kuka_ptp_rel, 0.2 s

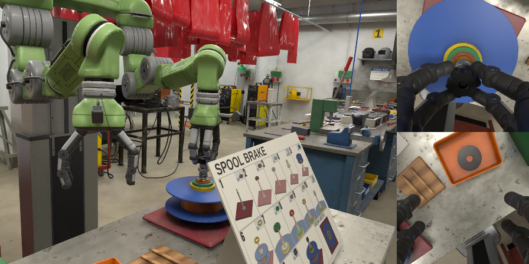R joints 11 2 85 26 125 138 -118, 566 -297 1050, 8 -5 -100, -58 -81 0, 96, tips 18 -56 147, 18 56 147, -18 56 147, -18 -56 146. L joints -19 15 83 5 134 128 -97, 566 30 1028, 0 0 -100, 33 -94 0, 17, tips 19 16 145, 18 -17 146, -18 -15 145, -18 18 146. Torso joints 771. Base. Camera 1067 -647 1254, -60 78 -18, 78 62 5

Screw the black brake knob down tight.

R: GRIP(95.8)
L: PTP_REL {A1 -0.05, A2 0.04, A3 1.94, A4 -3.11, A5 1.37, A6 -2.46, A7 -22.36}
L: GRIP(2.3)
L: SET_thumb({thumb_x -0.4, thumb_y 4.8, thumb_z 2.1})
L: SET_index({index_x 0.0, index_y -8.3, index_z 3.5})
L: SET_middle({middle_x 0.0, middle_y -6.5, middle_z 2.6})
L: SET_ring({ring_x 0.0, ring_y 7.4, ring_z 3.3})
